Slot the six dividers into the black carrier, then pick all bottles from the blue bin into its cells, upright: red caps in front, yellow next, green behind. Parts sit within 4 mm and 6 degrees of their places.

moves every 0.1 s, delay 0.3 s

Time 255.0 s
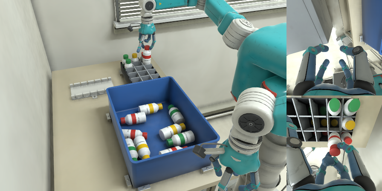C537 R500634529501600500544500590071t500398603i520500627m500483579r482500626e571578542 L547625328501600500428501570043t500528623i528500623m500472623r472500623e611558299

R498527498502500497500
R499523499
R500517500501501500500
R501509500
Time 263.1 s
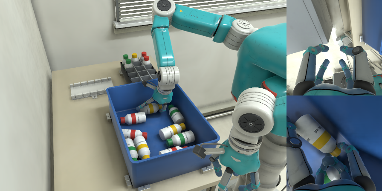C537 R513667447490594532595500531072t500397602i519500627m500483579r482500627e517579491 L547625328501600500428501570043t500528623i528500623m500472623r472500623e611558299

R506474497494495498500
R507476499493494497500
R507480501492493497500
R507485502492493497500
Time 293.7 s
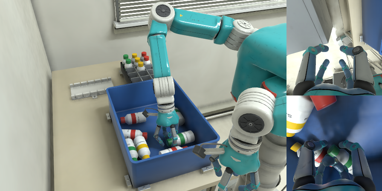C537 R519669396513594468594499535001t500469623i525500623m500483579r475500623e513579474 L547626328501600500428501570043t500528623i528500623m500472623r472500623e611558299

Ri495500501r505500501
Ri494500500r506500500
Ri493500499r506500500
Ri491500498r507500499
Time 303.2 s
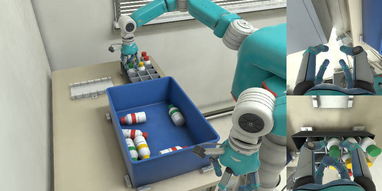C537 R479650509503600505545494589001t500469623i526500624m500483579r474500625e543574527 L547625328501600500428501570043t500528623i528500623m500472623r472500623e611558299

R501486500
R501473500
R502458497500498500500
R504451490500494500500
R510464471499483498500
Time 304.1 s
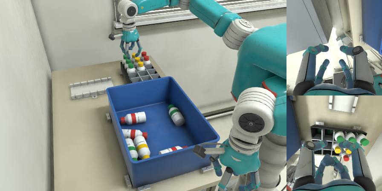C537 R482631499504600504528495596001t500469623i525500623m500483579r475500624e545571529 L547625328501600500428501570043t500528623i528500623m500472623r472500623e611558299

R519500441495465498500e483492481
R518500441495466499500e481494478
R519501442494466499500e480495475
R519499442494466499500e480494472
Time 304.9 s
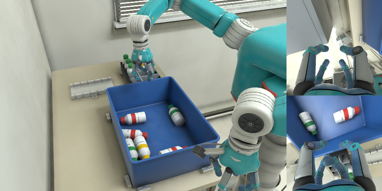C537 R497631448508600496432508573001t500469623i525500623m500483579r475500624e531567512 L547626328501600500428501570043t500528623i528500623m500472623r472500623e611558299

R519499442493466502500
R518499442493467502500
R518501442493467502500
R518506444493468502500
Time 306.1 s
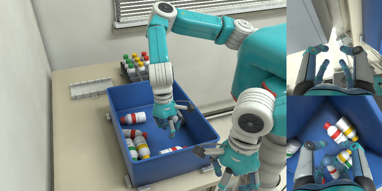C537 R516649388513598487406508467001t500469623i525500623m500483579r475500624e514576465 L547626328501600500428501570043t500528623i528500623m500472623r472500623e611558299

R501502500
hold
hold
hold
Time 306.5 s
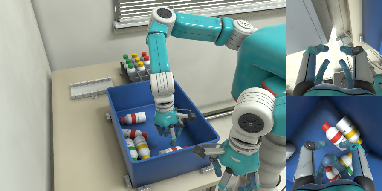C537 R516655387513598486406508468001t500469623i525500623m500483579r475500624e513580463 L547625328501600500428501570043t500528623i528500623m500472623r472500623e611558299

R509502501500500498500
R518507500501499497500
R526511499502498496500
R529514499502498495500
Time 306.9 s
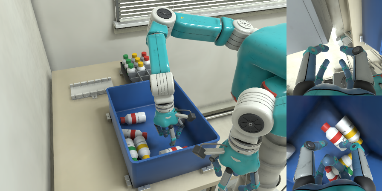C537 R517655387513598486406508468001t500469623i525500623m500483579r475500624e513580463 L547625328501600500428501570043t500528623i528500623m500472623r472500623e611558299

R525516499501498496500e500507490
R517518498500499497500
R510516498
R505513499
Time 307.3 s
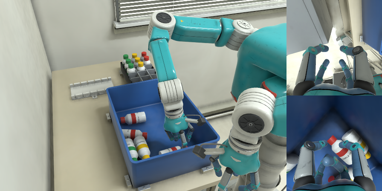C537 R528661387520597489407515466001t500469623i525500623m500483579r475500624e513583461 L547626328501600500428501570043t500528623i528500623m500472623r472500623e611558299

R502506500
hold
hold
hold
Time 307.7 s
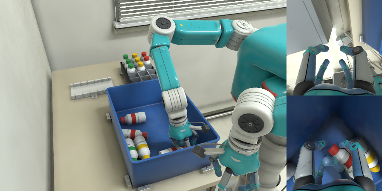C537 R531668386522597489408517465001t500469623i525500623m500483579r475500624e513586458 L547626328501600500428501570043t500528623i528500623m500472623r472500623e611558299

hold
R501499500i495500501r505500501
hold
Ri495500501r505500501
Ri495500501r505500501
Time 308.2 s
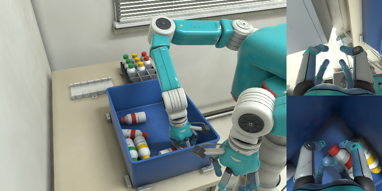C537 R531668386522597489408517465001t500469623i525500623m500483579r475500624e513587458 L547626328501600500428501570043t500528623i528500623m500472623r472500623e611558299

Ri495500501r505500501
Ri495500501r506500500
Ri495500500r507500499
Ri493500499r509500497
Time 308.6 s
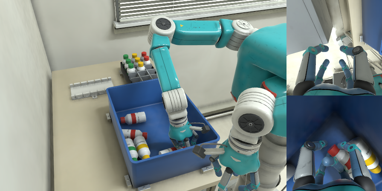C537 R531668386522597489408517465001t500469623i520500625m500483579r480500625e513587458 L547626328501600500428501570043t500528623i528500623m500472623r472500623e611558299

Ri492500498
hold
Rr507500498
hold
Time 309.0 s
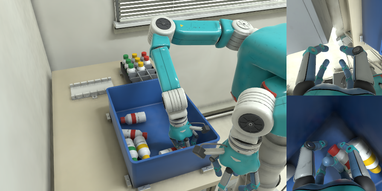C537 R531668386522597489408517465001t500469623i520500627m500483579r482500626e513587458 L547626328501600500428501570043t500528623i528500623m500472623r472500623e611558299

hold
hold
hold
R500500501
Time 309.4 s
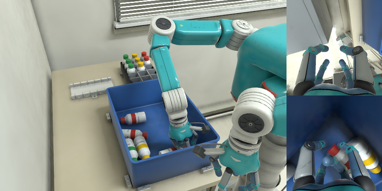C537 R531668386522597489408517465001t500469623i519500627m500483579r482500626e513587458 L547626328501600500428501570043t500528623i528500623m500472623r472500623e611558299

hold
hold
hold
R498490500501502501500
R496480499502503502500
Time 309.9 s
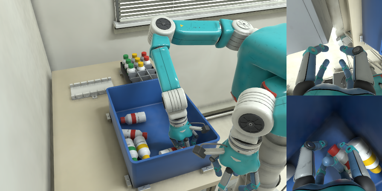C537 R531668386522597489408517465001t500469623i519500627m500483579r482500626e513587458 L547626328501600500428501570043t500528623i528500623m500472623r472500623e611558299

R496473498503503504500
R495472498505502506500
R494472497506500508500
R494475496506498509500
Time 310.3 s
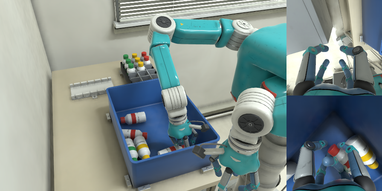C537 R530665386520597490407516467001t500469623i519500627m500483579r482500627e513584458 L547626328501600500428501570043t500528623i528500623m500472623r472500623e611558299

R492479496504497510500
R491483496502496509500
R493484497501497506500
R495486498500499504500
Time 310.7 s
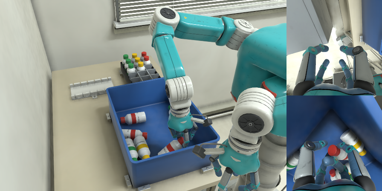C537 R527654385510599498405509469001t500469623i519500627m500483579r482500627e515576454 L547626328501600500428501570043t500528623i528500623m500472623r472500623e611558299

R497490499
hold
hold
hold
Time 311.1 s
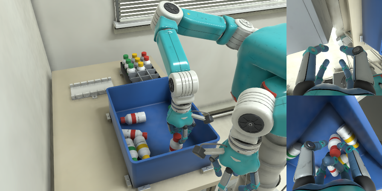C537 R523648383500600500406500465001t500469623i519500627m500483579r482500627e517571452 L547626328501600500428501570043t500528623i528500623m500472623r472500623e611558299

R501495501
R501490501e502493500
R501482500
R501474500
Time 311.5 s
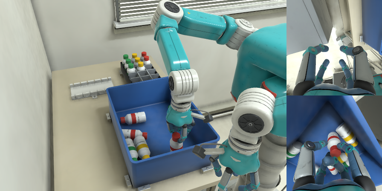C537 R523647383500600500406500465001t500469623i519500627m500483579r482500627e517571452 L547626328501600500428501570043t500528623i528500623m500472623r472500623e611558299

R501464501500501500500
R500456503500503500500
R500452507500506500500
R499453514500507500500e508477517
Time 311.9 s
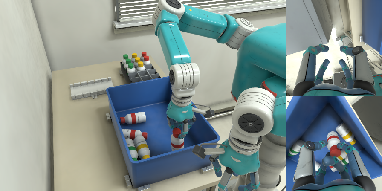C537 R523640383500600500406499465001t500469623i519500627m500483579r482500627e518567453 L547626328501600500428501570043t500528623i528500623m500472623r472500623e611558299

R497460525500508500500e507479526
R496469537501510500500
R494480547501510500500
R492489554500510500500
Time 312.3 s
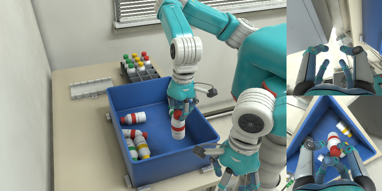C537 R523621386500600499404499472001t500469623i519500627m500483579r482500627e521558458 L547626328501600501428501570043t500528623i528500623m500472623r472500623e611558299

R491495558500510500500
R492498560500510500500e512504558
R492499561501509500500e517506557
R492499560501509500500e520510555
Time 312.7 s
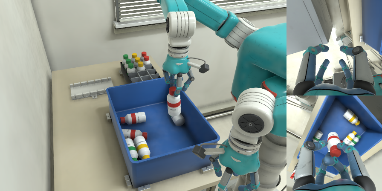C537 R520612405500600500401500487001t500469623i519500627m500483579r482500627e523554478 L547626328501600501428501570043t500528623i528500623m500472623r472500623e611558299

R491500560501509500500e523513553
R491499560500509500500
R492499559500509500500
R492500560501509500500
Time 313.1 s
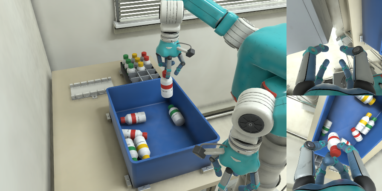C537 R516612431500600500400500501001t500469623i519500627m500483579r482500627e529558502 L547626328501600501428501570043t500528623i528500623m500472623r472500623e611558299

R491500560501509500500
R491499559500510500500
R492499559500510500500
R491499560501509500500
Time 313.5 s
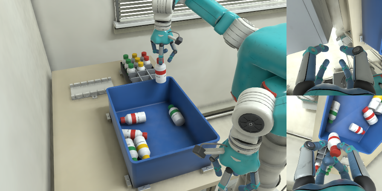C537 R512613457500600500401500515001t500469623i519500627m500483579r482500627e542565523 L547625328501600501428501570043t500528623i528500623m500472623r472500623e611558299

R491499560501509500500e529515519
R491499559501509501500e527515516
R492502555500509501500e523513512
R493505551500508500500e519509509
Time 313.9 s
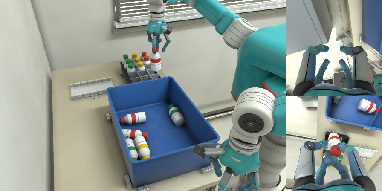C537 R508613483500600500404500528001t500469623i519500627m500483579r482500627e557572536 L547625328501600501428501570043t500528623i528500623m500472623r472500623e611558299

R494507542501506500500e514506506
R496509532501505500500
R497510520
R499508511500502500500
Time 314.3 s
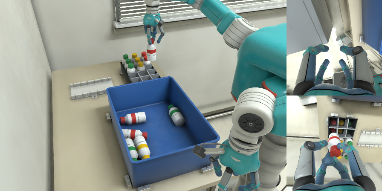C537 R505615507500600499409500541001t500469623i519500627m500483579r482500627e567578541 L547625328501600500428501570043t500528623i528500623m500472623r472500623e611558299

R500506504
R500503501
hold
R501499500
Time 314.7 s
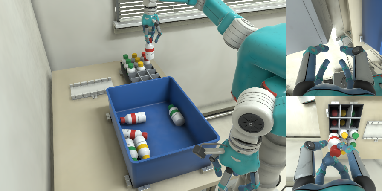C537 R504620517500600500411500545001t500469623i519500627m500483579r482500627e570579542 L547626328501600500428501570043t500528623i528500623m500472623r472500623e611558299

hold
hold
hold
R500506499
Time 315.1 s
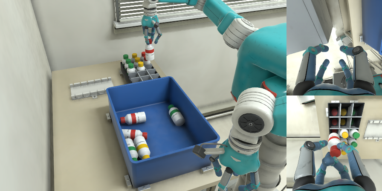C537 R503621517500600500411500546001t500469623i519500627m500483579r482500627e570579542 L547625328501600500428501570043t500528623i528500623m500472623r472500623e611558299

R499513498
R499516498
R499516498
R500515499
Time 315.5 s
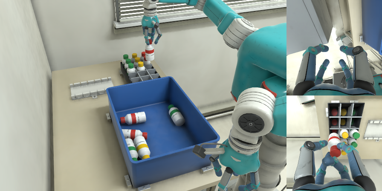C537 R503622517500600500411500546001t500469623i519500627m500483579r482500627e571579542 L547625328501600500428501570043t500528623i528500623m500472623r472500623e611558299

R501513500
R501510500e501504501
R501508500
R501504500
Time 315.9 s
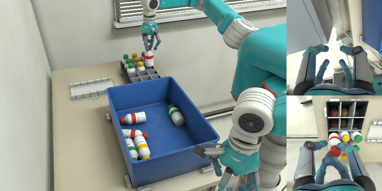C537 R503630516500600500411500546001t500469623i519500627m500483579r482500627e570579542 L547625328501600500428501570043t500528623i528500623m500472623r472500623e611558299

hold
hold
R500501501
R500503501
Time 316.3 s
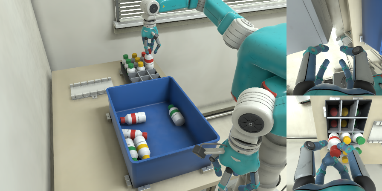C537 R503634516500600500411500546001t500469623i519500627m500483579r482500627e571580543 L547626328501600500428501570043t500528623i528500623m500472623r472500623e611558299

hold
R501499500
hold
hold
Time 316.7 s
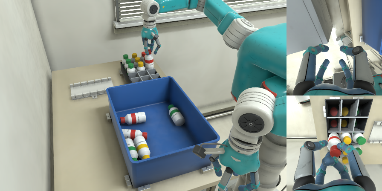C537 R503635516500600500411500546001t500469623i519500627m500483579r482500627e571580543 L547625328501600500428501570043t500528623i528500623m500472623r472500623e611558299

R502509499500500503500
R504519499501500505500
R505524499502500506500
R505525500501500506500
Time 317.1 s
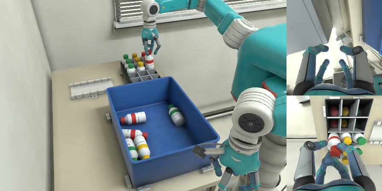C537 R503635516500600500411500546001t500469623i519500627m500483579r482500627e571580543 L547625328501600500428501570043t500528623i528500623m500472623r472500623e611558299

R503523500500500504500e505504502
R502517500e501504501
R501509500
hold
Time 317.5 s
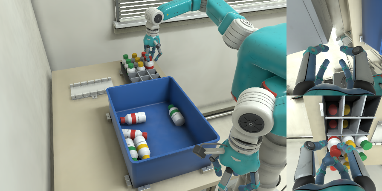C537 R504645516492600502411492545001t500469623i519500627m500483579r482500627e574580544 L547625328501600500428501570043t500528623i528500623m500472623r472500623e611558299

hold
hold
Ri505500500r494500500
Rr495500500
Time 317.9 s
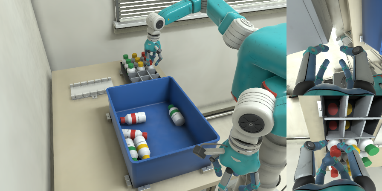C537 R505650516491600502411491545001t500469623i519500627m500483579r483500626e574581544 L547626328501600500428501570043t500528623i528500623m500472623r472500623e611558299

Ri505500500
Ri504500500r495500500
Ri503500499r496500499
Ri504500499r496500499
R500499500i503500499r497500499
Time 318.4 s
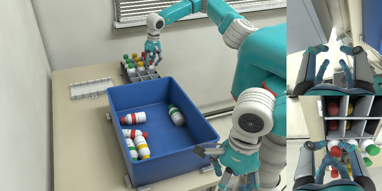C537 R505650516491600502411491545001t500469623i523500627m500483579r478500626e574581544 L547626328501600500428501570043t500528623i528500623m500472623r472500623e611558299

Ri502500499r499500499
Ri500500499r500500499
Ri499500498r501500498
hold
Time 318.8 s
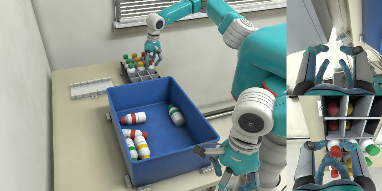C537 R505650516491600502411491545001t500469623i527500626m500483579r474500625e574581544 L547625328501600500428501570043t500528623i528500623m500472623r472500623e611558299

Ri499500499
R501497500i499500499
R501486500
R501473500
R501458496500501501500
R501451489500502501500e499501500
R503464469499506501500e490499498
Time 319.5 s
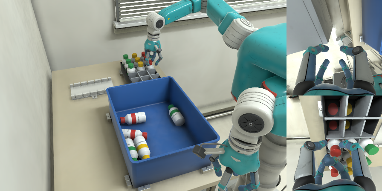C537 R505648516491600502411491545001t500469623i525500623m500483579r475500623e575581544 L547626328501600500428501570043t500528623i528500623m500472623r472500623e611558299

R503484450498509502500e481494495
R504495440497511503500e474490491
R504499438496512504500e470489488
R505500438496512504500
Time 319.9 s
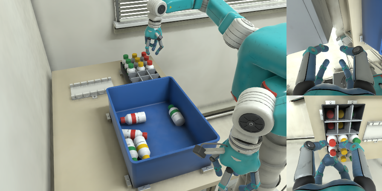C537 R505631509489599502414490549001t500469623i524500623m500483579r475500623e574581544 L547625328501600500428501570043t500528623i528500623m500472623r472500623e611558299

R505500439496512503500
R505500439495512503500
R504500438495512503500
R504500439495511503500
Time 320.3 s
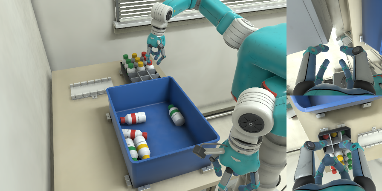C537 R506631483484599500424488564001t500469623i525500623m500483579r475500623e561576539 L547625328501600500428501570043t500528623i528500623m500472623r472500623e611558299

R504500439495511503500
R505500439495512503500e462482451
R505500438495512503500e465482444
R504499438494512503500e470486443
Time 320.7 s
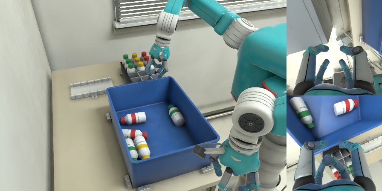C537 R507631456479598497436489576001t500469623i525500623m500483579r475500623e543568525 L547625328501600500428501570043t500528623i528500623m500472623r472500623e611558299

R505500439494511503500e475490441
R505500439494511503500e480492439
R504500439494511503500
R502507443495511502500
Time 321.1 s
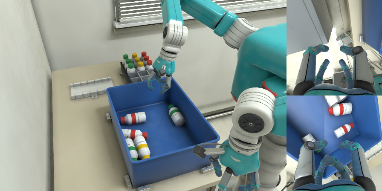C537 R508632429474596494451492587001t500469623i525500623m500483579r475500623e527561502 L547625328501600500428501570043t500528623i528500623m500472623r472500623e611558299

R499516450495509502500
R493527466496505502500
R488536482498502501500
R487538493499501500500e493521485
